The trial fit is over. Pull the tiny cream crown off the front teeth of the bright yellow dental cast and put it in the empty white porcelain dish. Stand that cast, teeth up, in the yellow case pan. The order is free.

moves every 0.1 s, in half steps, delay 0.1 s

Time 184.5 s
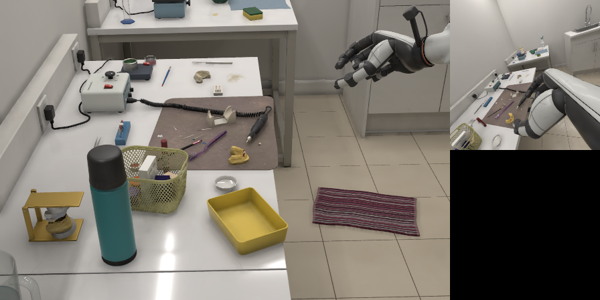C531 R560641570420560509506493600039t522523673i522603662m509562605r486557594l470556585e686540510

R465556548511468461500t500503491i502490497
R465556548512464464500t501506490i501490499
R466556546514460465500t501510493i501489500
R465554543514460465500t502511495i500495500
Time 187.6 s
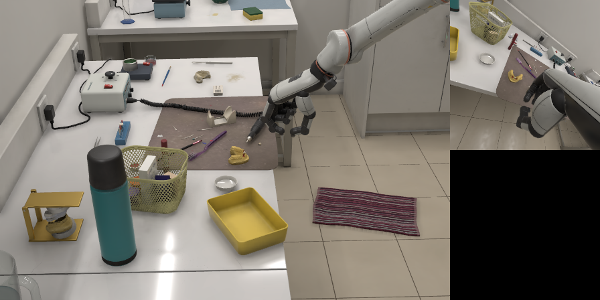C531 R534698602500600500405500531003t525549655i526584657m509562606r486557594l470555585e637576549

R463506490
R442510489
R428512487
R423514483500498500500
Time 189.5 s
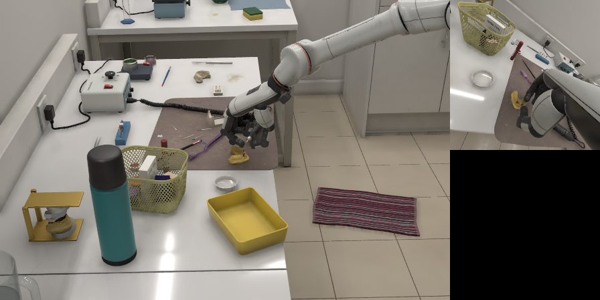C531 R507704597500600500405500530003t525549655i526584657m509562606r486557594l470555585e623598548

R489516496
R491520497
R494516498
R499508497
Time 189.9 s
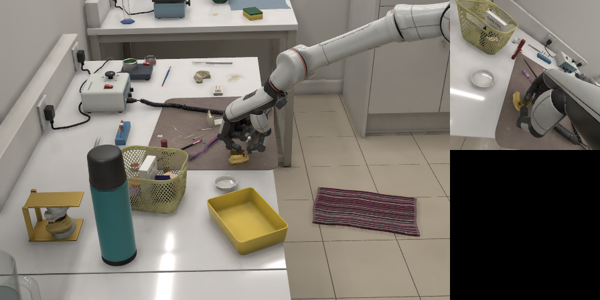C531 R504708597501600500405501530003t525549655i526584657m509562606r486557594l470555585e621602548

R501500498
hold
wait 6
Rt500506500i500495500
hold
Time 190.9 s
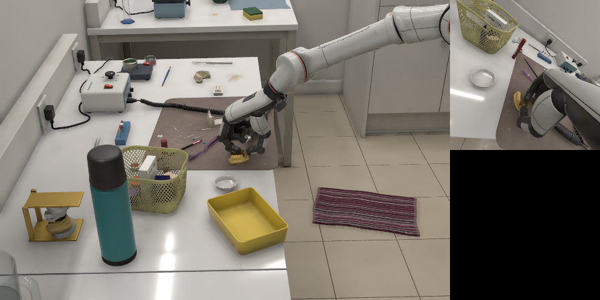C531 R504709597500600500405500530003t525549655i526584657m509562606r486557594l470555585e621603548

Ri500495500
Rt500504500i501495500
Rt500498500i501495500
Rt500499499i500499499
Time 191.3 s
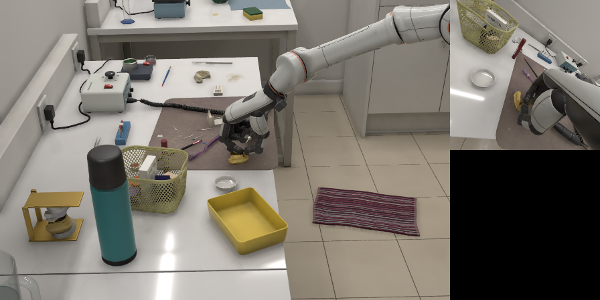C531 R504709597500600500405500530000t525555655i526579657m509561605r486557594l470555585e621603548

Rt500502498i500498498m500500497r500500497l500501497
Rt500505498i500496498m500499495r500500496l501500496
Rr500500496l501500496
Rm500500495r500500496l501501496
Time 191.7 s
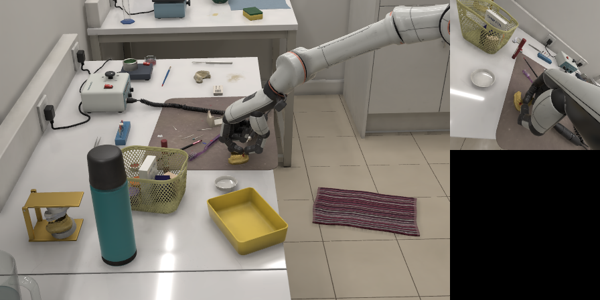C531 R504709597500600500405500530000t524555654i526576656m509561603r486557592l470556582e621603548

Rm500500495r500500496l501501496
Rt501504498r500501496
Rm500500496r500501496l500501497
Rm500501496r500501496l500501497
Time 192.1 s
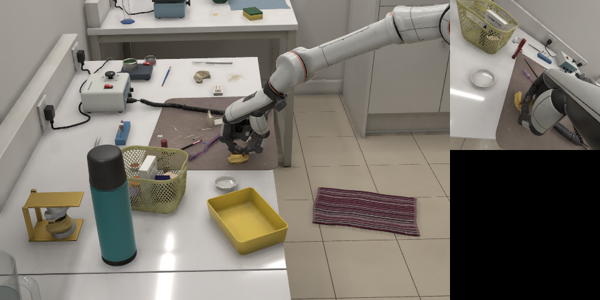C531 R504709597500600500405500530000t524555654i526575656m509561597r486557587l470556578e621603548

hold
Rm500501497r499502498l500501498
hold
hold
Rm500501500r500501499
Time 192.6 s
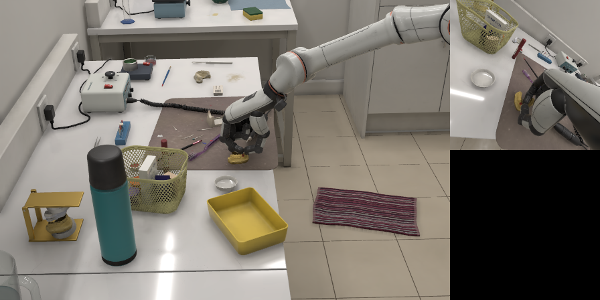C531 R504709597500600500405500530000t524555654i526575656m509562592r486559582l469558574e621603548

hold
R503496499
R503494499
hold
R500492500
hold
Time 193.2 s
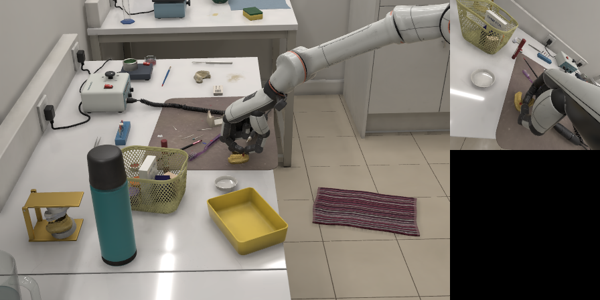C531 R504709597500600500405500530000t524555654i526575656m509563592r486560582l469558574e621603548

hold
hold
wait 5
R503498499501500504500
R503498497502500507500
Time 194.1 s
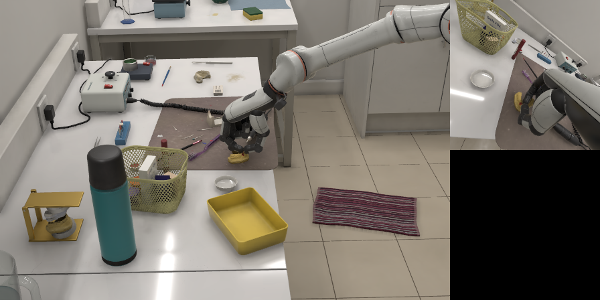C531 R504708597500600500405500530000t524555654i526575656m509563592r486560582l469558574e621603548

R503496497504500512500
R503496497505500516500
R505498497503500516500
R504498499504500512500t501503499i501498499m500500501l501500501
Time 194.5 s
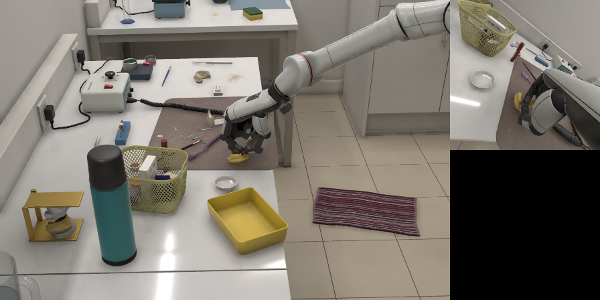C531 R504708597492600502405491530000t524555654i526575657m509563592r486560582l469558574e623598548

R502496501503500509500i500499499m500499502r500500502l501499502
R503498499501500509500m500499503r500499503l501499503
R504498499502500507500m500499503
R503498499503500505500t500502499
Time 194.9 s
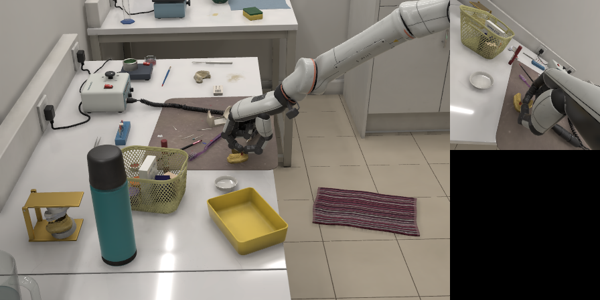C531 R504708597484599505406483530000t525556654i526576657m509562593r486559584l470558576e624595548

hold
R503498499499500502500
R501496498498500499500
R501498498497500495500
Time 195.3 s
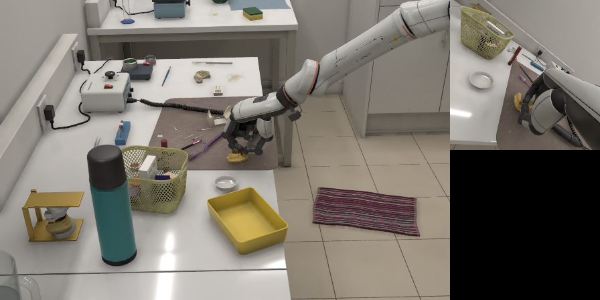C531 R504708597482598506406481530000t525556654i526576657m509562595r486559585l470557577e624595548

R501498498498500493500
R503498499498500493500
R501496498498500493500
R503498499497500489500
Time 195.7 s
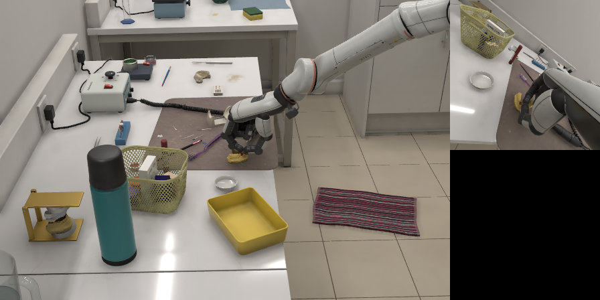C531 R504708597487599504406486530000t524556654i526576657m509562595r486559585l470557577e623597548

R500498500496500486500
R499496502495500484500
R502498501496500486500
R502496501499500491500
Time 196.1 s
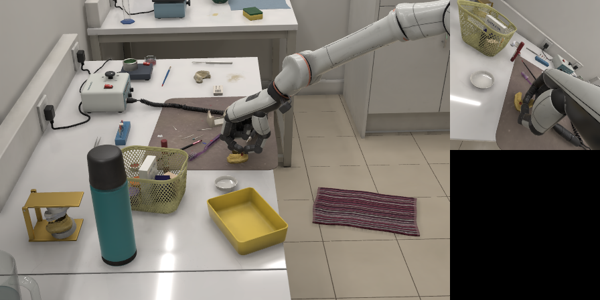C531 R504708597496600501405496530000t524556654i526576656m510562595r486559585l470557577e622601548

hold
hold
hold
hold
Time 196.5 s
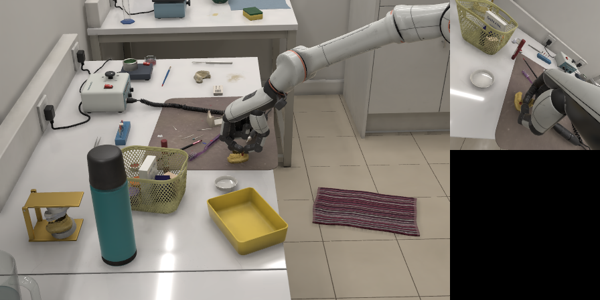C531 R504708597500600500405500530000t524556654i526576656m509562595r486559585l470557577e621603548

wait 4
R503498499501500503500
R503498499502500507500
R503496497503500511500
R503498497505500516500
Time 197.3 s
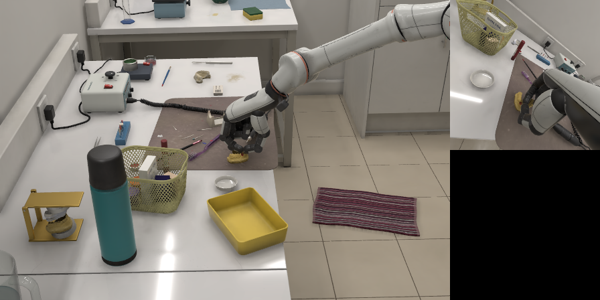C531 R504708597496600501405496530000t524556654i526576656m509562595r486559585l470557577e622601548

R503498497505500516500
R504498499504500512500i500498499m500500501r500500501l500500501
R504498499503500509500
R504498499501500509500
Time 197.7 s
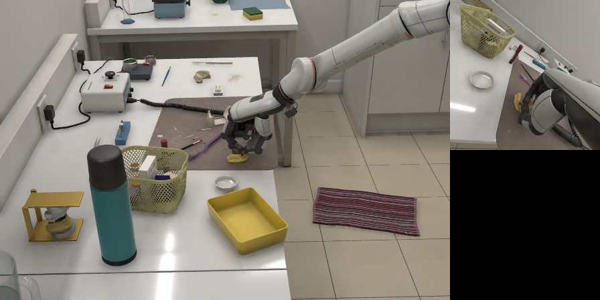C531 R504708597486599505406485530000t524556654i526576656m510562596r486559585l469557577e623596547

R503498499501500509500
R503498499502500507500
R503498499503500505500
R503496499502500507500
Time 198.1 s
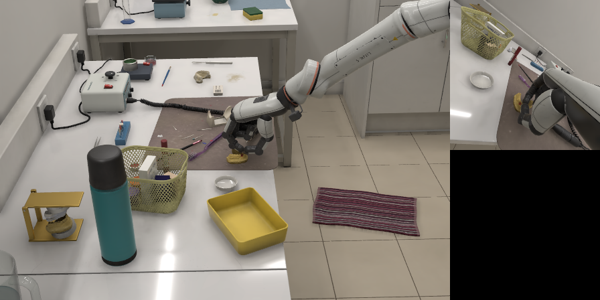C531 R504708597481598506407480529000t524556654i526576656m510562596r486559586l469557578e624595547

R503498497500500506500
R503498499500500506500
R501498498502500507500
R503498499502500507500
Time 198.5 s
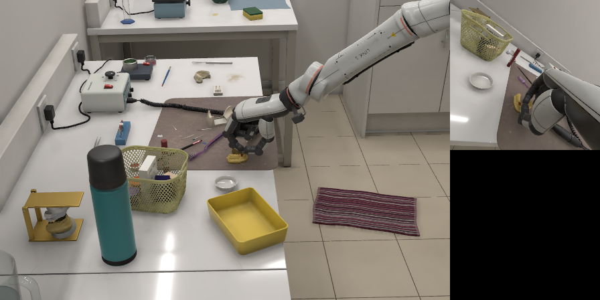C531 R504708597477597507408476529000t524556654i526576656m510562596r486559586l469557578e625594548

R503498497502500507500
R503498499504500508500
R503498499504500508500
R503498499502500507500
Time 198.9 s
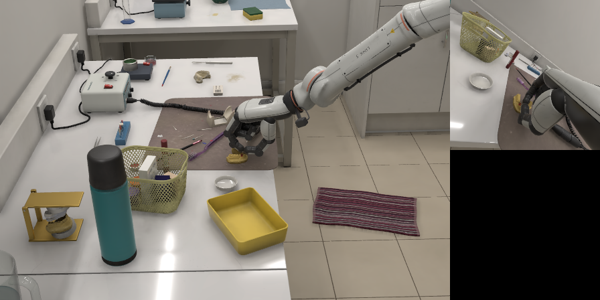C531 R504708597472596509409470529000t524556654i526576656m510562596r486559586l469557578e625593548

R503498499501500503500
R501498498499500496500
R499498497498500493500
R501498498497500491500
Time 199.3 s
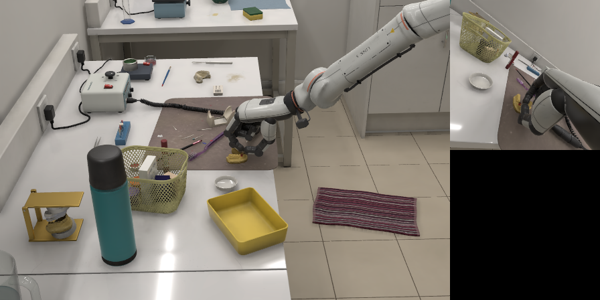C531 R504708597472596509409470529000t524556654i526576656m510562596r486559586l469557578e625593548

R503498499496500492500
R502496501498500493500
R502498501498500493500
R500496500499500496500
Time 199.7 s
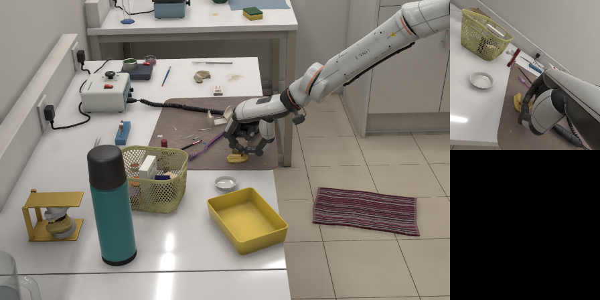C531 R504708597478597507407476529000t524556654i526576656m510562596r486559586l469557578e625594548

R501496498499500496500
R501496498497500495500
R503496499497500495500
R503498499498500493500
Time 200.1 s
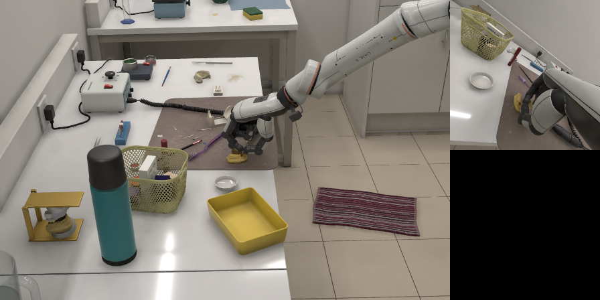C531 R504708597481598506406480529000t524556654i526576656m510562596r486559586l469557578e624595548

R500496500498500493500
R503498499498500493500
R503498499499500491500
R500498500497500489500
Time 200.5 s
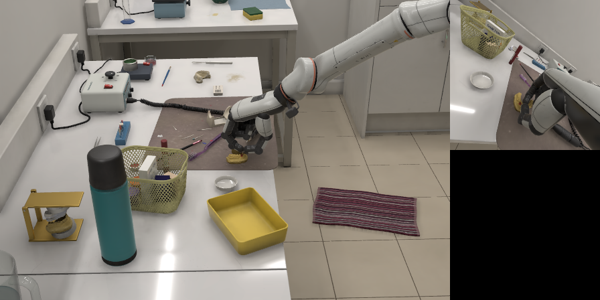C531 R504708597487599504405487530000t524556654i526576656m510562596r486559586l469557578e623596548

R500498500496500486500
R502498501495500484500
R502498501496502486500
R502498501499502491500
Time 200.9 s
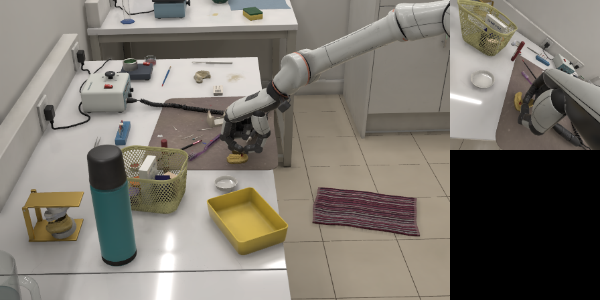C531 R504708597497600500405497530000t524556654i526576656m510562596r486559586l469557578e622600548

hold
hold
hold
hold
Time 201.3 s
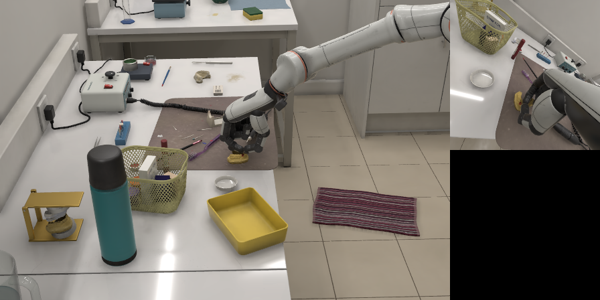C531 R504708597500600500405500531000t524556654i526576656m510562596r486559586l469557578e621602548

hold
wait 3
R501496498
R501494498
R501492498
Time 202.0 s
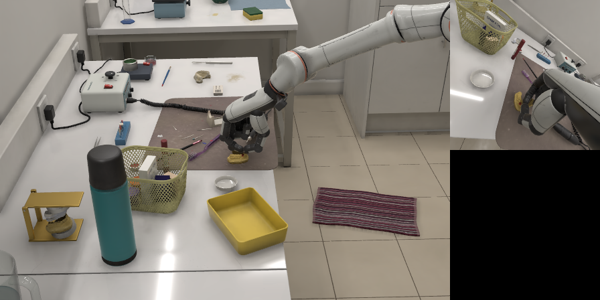C531 R504708597500600500405500531000t524556654i526576656m510562596r486559586l469557578e621602548

R502492501
R503492499
R503492499
R503486499
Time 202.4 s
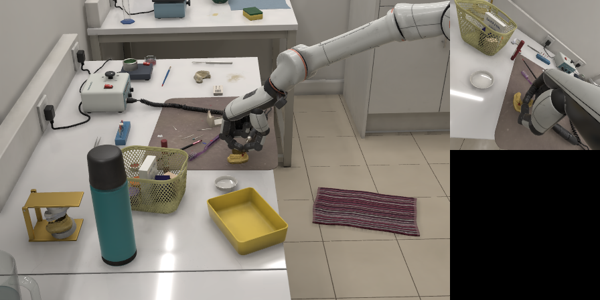C531 R504707597500600500405499531000t524556654i526576656m510562596r486559586l469557578e621601548

R503480499
R503468499
R501462498
R500468500
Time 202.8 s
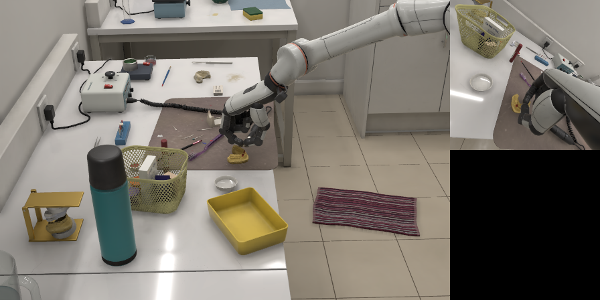C531 R504702597499600500405499531000t524556654i526576656m510562596r486559586l469557578e622599547

R503482499
R503492499
hold
hold
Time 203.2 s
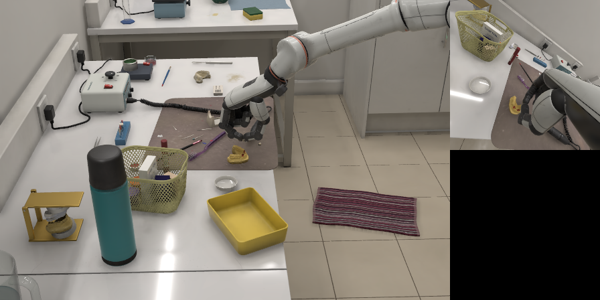C531 R504699597500600500405499531000t524556654i526576656m510562596r486559586l469557578e623597547

hold
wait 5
R497500489
R493502477498500499500
R481508449499500497500
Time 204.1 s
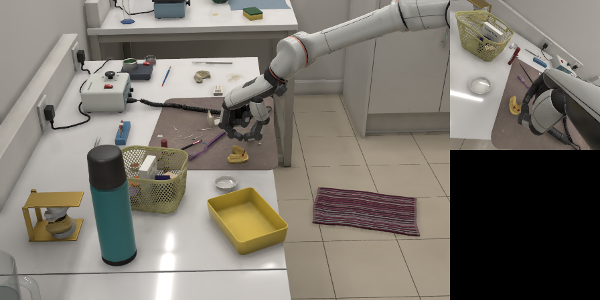C531 R503699595500600500405500531000t524556654i526576656m510562596r486559586l469557578e622597546

R472512425
R465516408t500501500i500497498
R465516408
R469518414
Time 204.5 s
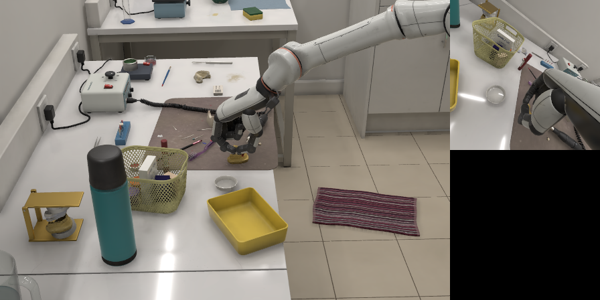C531 R498702582501600499405501531000t524556654i526576656m510562596r486559586l469557578e619598540

R474520426
R482524452501498503500t501502499i501497499m499501500r500500499l501500499
R493528477t501503499m500501499r500500498
R500526494
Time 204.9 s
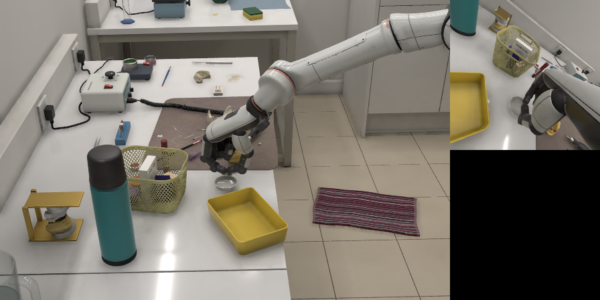C531 R492707566501600500405500530000t524556655i526575656m509562596r486559586l469557578e615601533

R501516498t500502500i500498499
R502506501t500502499m500500501r499500500
Rr500500501l500500501
R502498501
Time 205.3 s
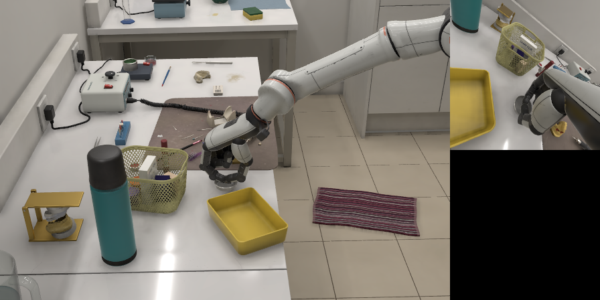C531 R491711565500600500405500530000t524556655i527575656m510563595r486559584l470557577e615604533

hold
hold
R503498499t500501500i500499500
Rt500499500i500501500
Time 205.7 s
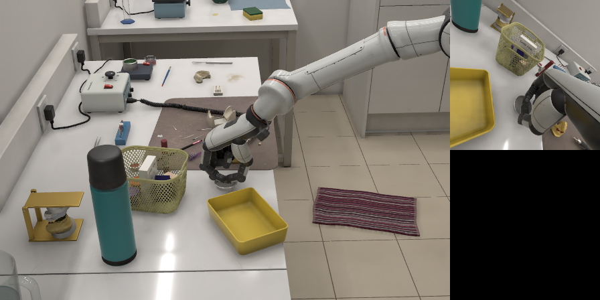C531 R491711565500600500405500530000t524556655i527575656m510563596r486559585l469557577e615604533

Rt500498500i500502500
Rt500494500i499507500m500500503r500500503l500500502
Ri499507500r500498504l501498504
Ri499506500m499500503r500498506l501499505
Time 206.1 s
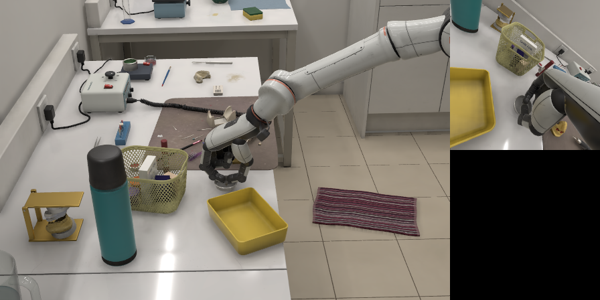C531 R491711565500600500405500530000t524553655i526578656m509563597r486559586l469557578e615604533

Rm499500503l501499504
Rm500500503r500500503
Rm500500503r500500502l500500502
Rm500500503
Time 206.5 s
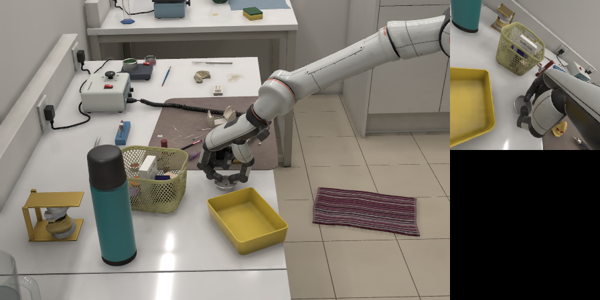C531 R491711565500600500405500530003t524550655i526584657m509562601r486557592l470555583e615604533

Rm500500503
Rm500500503
R502496501t500497500i499502500
R502486501t500491500i499508500
R503472499t499486500i498513500
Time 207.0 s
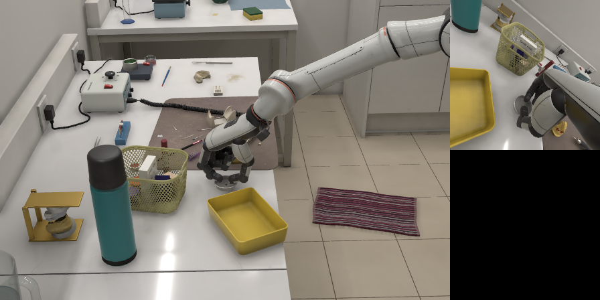C531 R491711565500600500405500530003t524549655i525585657m509562605r486557593l469556585e615604533

R502454501502500501500t498484503i497516503
R501444503506498500500t495484512i497517513
R506454508516492501500t498486518i498517520
R510474516527486502500t502483517i499515516
